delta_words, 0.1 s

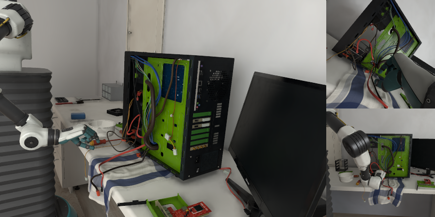R -250 360 918, 69 66 30, 59 -75 29, 8, tips 15 30 125, 16 63 125, 6 44 74, -10 40 66, -21 39 60. Camera 1188, 1 21 98, 100 -6 0

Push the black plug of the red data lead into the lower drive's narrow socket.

R down 10 near 13 tipaway 5 cw 6 tipleft 6 open 1t500501500i499501500m500500499r500500499l500500500
